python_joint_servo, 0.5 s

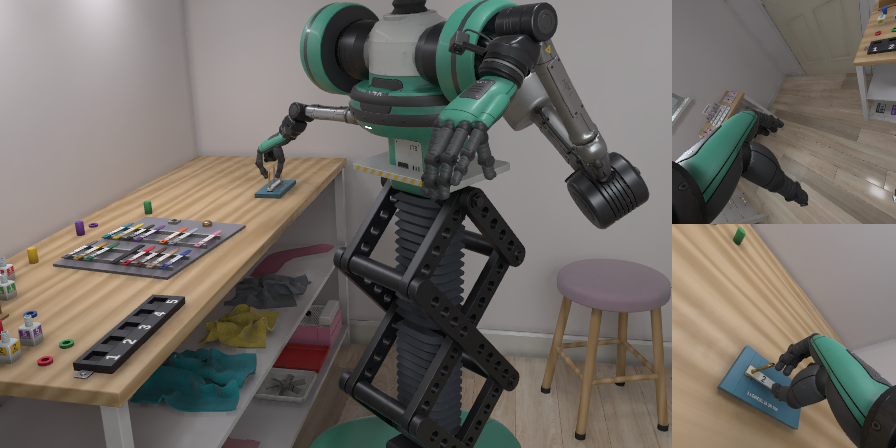R joints -46 15 85 78 68 -51 -42, -114 -752 61, -11 -13 -99, 62 -79 4, 18, tips 15 30 125, 24 63 126, 6 64 125, -10 41 64, -22 40 57. L joints -4 44 50 138 65 -109 9, 321 404 333, 0 0 -100, -100 0 0, 96, tips 15 12 123, 21 -106 124, 4 -106 125, -13 -107 122, -28 -104 102. Torso joints 299. Base. Camera 1012 1027 576, -58 -75 -31, -79 62 -4
right.servo_j([-0.805, 0.260, 1.477, 1.365, 1.191, -0.885, -0.728])
right.gripper.move(0.018)
right.move_thumb(0.015, 0.030, 0.125)
right.move_index(0.024, 0.063, 0.126)
right.move_middle(0.006, 0.064, 0.125)
right.move_ring(-0.010, 0.041, 0.064)
right.move_little(-0.022, 0.040, 0.057)
left.servo_j([-0.074, 0.766, 0.872, 2.403, 1.134, -1.896, 0.150])
left.gripper.move(0.096)
left.move_thumb(0.015, 0.012, 0.123)
left.move_index(0.021, -0.106, 0.124)
left.move_middle(0.004, -0.106, 0.125)
left.move_ring(-0.013, -0.107, 0.122)
left.move_little(-0.028, -0.104, 0.102)
torso.move(0.299)
base.move(0.000, 0.000, 0.000)

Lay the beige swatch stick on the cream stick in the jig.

right.servo_j([-0.841, 0.174, 1.448, 1.722, 1.026, -0.975, -0.396])
right.move_middle(0.006, 0.063, 0.125)
right.move_ring(-0.010, 0.040, 0.065)
right.move_little(-0.021, 0.039, 0.060)
